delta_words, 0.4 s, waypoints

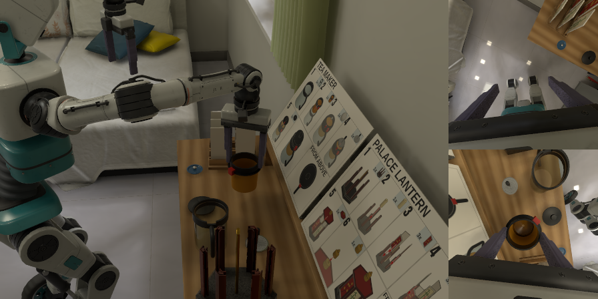R 61 743 1045, 0 100 0, -95 0 30, 83. L -333 585 1367, 0 100 0, 65 0 -76, 128. Base. Camera 926, 0 56 83, 100 0 0

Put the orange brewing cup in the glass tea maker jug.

R left 23 up 41 near 35 ccw 22 close 10 L right 0 B500500500
